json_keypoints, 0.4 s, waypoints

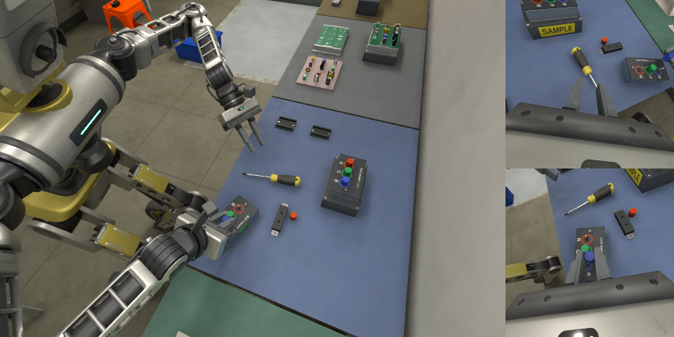R 407 -74 784, 22 70 -68, 95 -30 1, 17. L 431 162 797, 57 -47 -67, -64 -77 0, 25. Base. Camera 561 -324 1382, -17 56 -81, 97 23 -4
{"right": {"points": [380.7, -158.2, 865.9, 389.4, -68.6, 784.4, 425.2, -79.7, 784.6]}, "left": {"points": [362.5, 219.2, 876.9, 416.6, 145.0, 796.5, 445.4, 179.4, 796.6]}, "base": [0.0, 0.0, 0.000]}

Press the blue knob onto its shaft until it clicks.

{"right": {"points": [365.3, -154.6, 855.9, 376.2, -66.0, 774.5, 403.6, -74.0, 774.5]}, "left": {"points": [362.1, 219.5, 876.9, 416.1, 145.4, 796.3, 444.9, 179.7, 796.5]}, "base": [-0.2, -0.3, 0.000]}
